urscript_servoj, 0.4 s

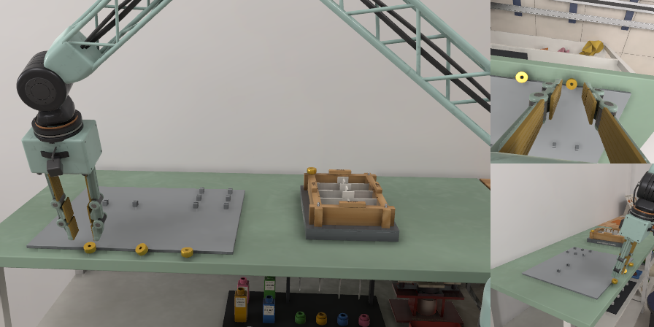R joints -30 46 83 -22 52 98, 858 364 68, 16 -24 -96, 81 58 -1, 42. Torso joints 22. Base. Camera -93 950 530, 62 -73 -29, -76 -65 0
servoj([-0.5233, 0.7987, 1.4499, -0.3783, 0.9060, 1.7052])
rq_move(194)
set_torso([0.022])
set_base([0.000, 0.000, 0.0000])

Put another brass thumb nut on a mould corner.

servoj([-0.5206, 0.8002, 1.4575, -0.3778, 0.8935, 1.7052])
